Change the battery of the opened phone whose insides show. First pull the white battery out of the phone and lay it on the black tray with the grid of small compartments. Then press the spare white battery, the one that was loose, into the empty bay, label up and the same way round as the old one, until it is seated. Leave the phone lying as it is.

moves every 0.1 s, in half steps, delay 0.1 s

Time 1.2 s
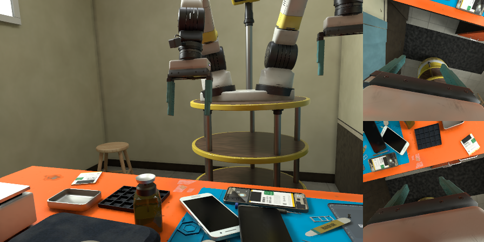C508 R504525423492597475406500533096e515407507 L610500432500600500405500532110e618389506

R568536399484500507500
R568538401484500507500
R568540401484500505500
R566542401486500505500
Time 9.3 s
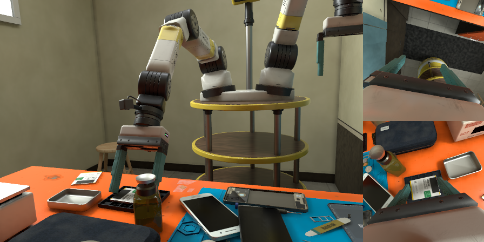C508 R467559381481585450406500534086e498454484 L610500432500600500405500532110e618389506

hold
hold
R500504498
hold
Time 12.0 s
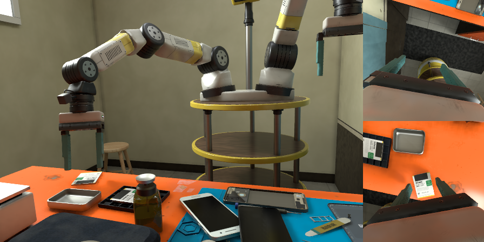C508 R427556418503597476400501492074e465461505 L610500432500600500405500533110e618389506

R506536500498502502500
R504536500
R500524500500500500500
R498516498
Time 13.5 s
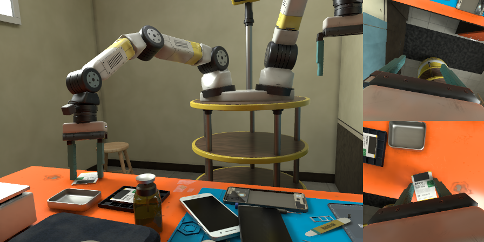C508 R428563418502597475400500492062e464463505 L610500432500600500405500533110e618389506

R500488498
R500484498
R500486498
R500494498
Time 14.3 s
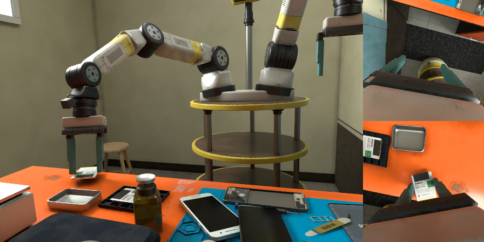C508 R428558418501597476400500496062e465459505 L610500432500600500405500532110e618389506

R533486485500538500500
R547494482500548500500
R555502480500552500500
R553510482500552500500
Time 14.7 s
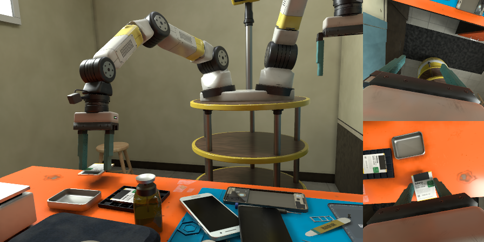C508 R438556415493597477405500530062e473450501 L610500432500600500405500532110e618389506

R547518484500550500500
R539522486502546500500
R524524491502534500500
R510520494500520502500
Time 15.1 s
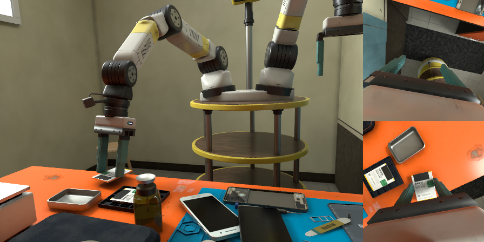C508 R447561412485597481421500561062e484448493 L610500432500600500405500533110e618389506

R502516496500508500500
R502516498500502500500
R500514498
R500510498500500500513
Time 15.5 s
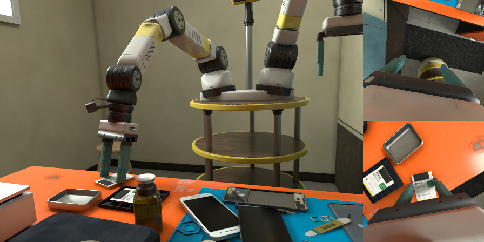C508 R447563412484597481422500563062e486449492 L610500432500600500405500532110e618389506

hold
hold
hold
hold
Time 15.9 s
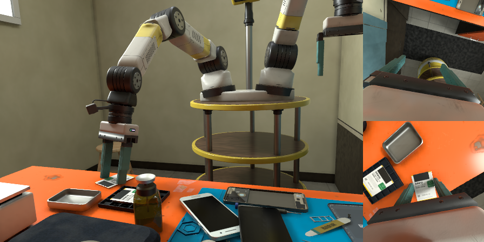C508 R447563412484597481422500563074e485450492 L610500432500600500405500532110e618389506

hold
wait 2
R498496498
R500490498500498500504
R500492498500484500500
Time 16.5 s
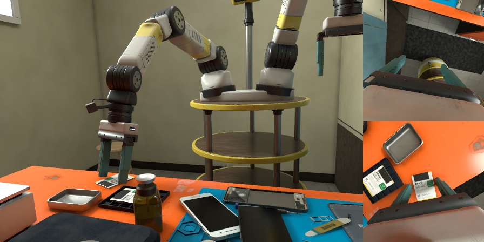C508 R447561412484597481422500562075e485448492 L610500432500600500405500533110e618389506

R500496498500470500508
R500496496498458500500
R502496494496450502507
R502496496496450502500
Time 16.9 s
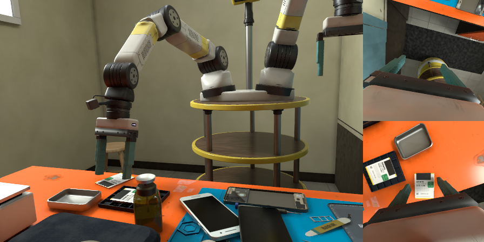C508 R447560412490596476407499536088e479447497 L610500432500600500405500533110e618389506

R504494496498450500505
R502496498498448500500
R502496498496448498505
R504496498496448498500e457518532
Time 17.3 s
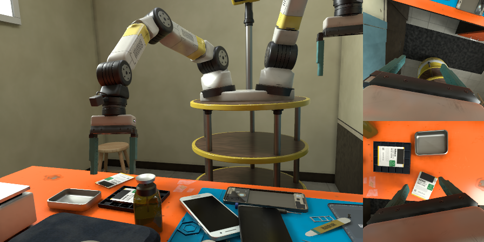C508 R448557412502596471400500492098e471450502 L610500432500600500405500533110e618389506

R502496498496450500500e463522528
R502496498498450498500
R504496498498448498500
R504496500496448498500
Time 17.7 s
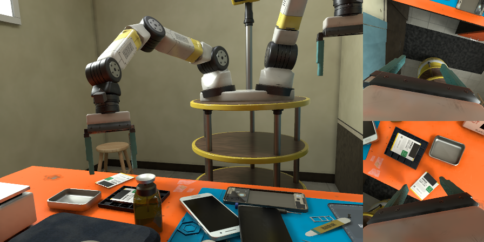C508 R449556412513595472409500458098e465457506 L610500432500600500405500533110e618389506

R504496500496450498500
R504502500498452498500
R504506500500456498500
R504506498500468498500
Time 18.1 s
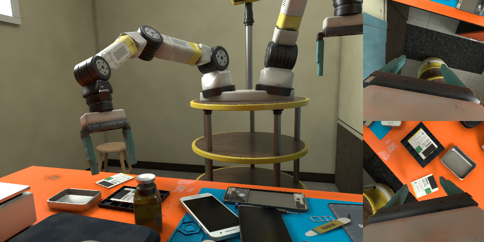C508 R450555412525594478433500426098e464465505 L610500432500600500405500533110e618389506

R502506498498482498500
R500506498500492500500
hold
R502504496500500500500
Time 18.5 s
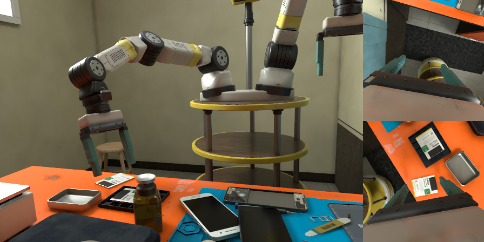C508 R451555412526594479437500422098e465468504 L610500432500600500405500533110e618389506

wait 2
R498504498
hold
R498512498
R498528498
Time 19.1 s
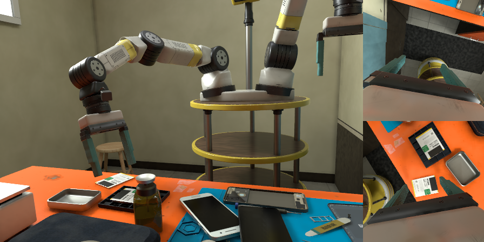C508 R450557412526594478437500422098e465468504 L610500432500600500405500532110e618389506

R498534498
R498530498
R498520498
R498514498
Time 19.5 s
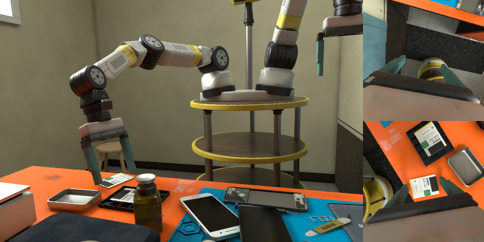C508 R450562413526594478437500422098e465472503 L610500432500600500405500533110e618389506

R498510498
hold
hold
R500504498500498500460
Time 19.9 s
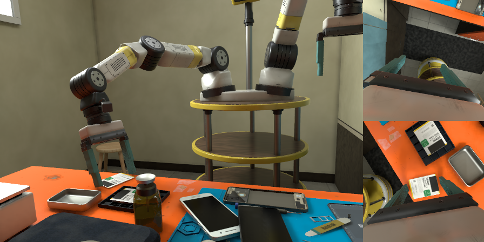C508 R450563413526594478437500422098e465473503 L610500432500600500405500533110e618389506

R500504498500498500460
R498504496500500500460
R498502496500500500460
R500502498500500500490
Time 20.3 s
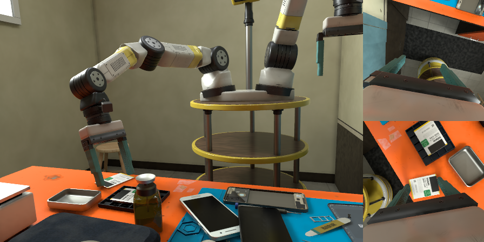C508 R450563413526594479438500422086e465473503 L610500432500600500405500533110e618389506

R500504498500500500490
R498500498500500500490
R498492496
R500482496
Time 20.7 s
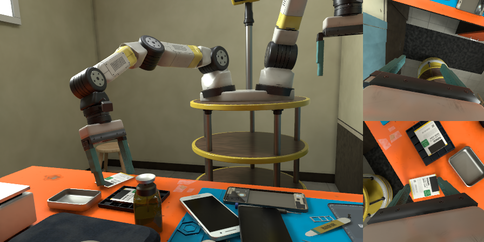C508 R450561413526594478438499422086e465472503 L610500432500600500405500533110e618389506

R500474498
R498476498
R498490498
hold
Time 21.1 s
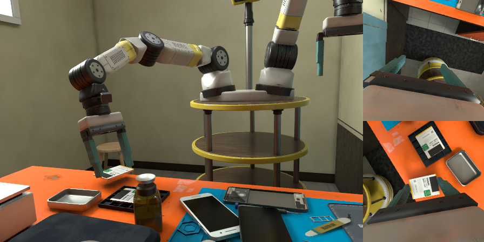C508 R450557413526594478438499422086e464469504 L610500432500600500405500533110e618389506

hold
R514488491502508500500
R533472483502518500500
R559468470500526500500
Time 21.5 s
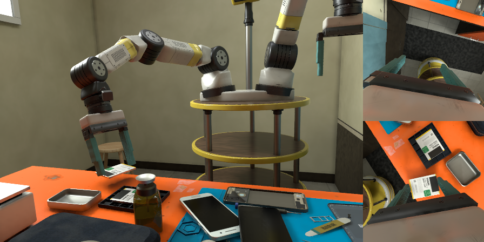C508 R454553411525594477432500426086e465464504 L610500432500600500405500533110e618389506

R582476461500532500500
R592484454500536500500
R594488454500536500500
R594492456500536498500e551452474
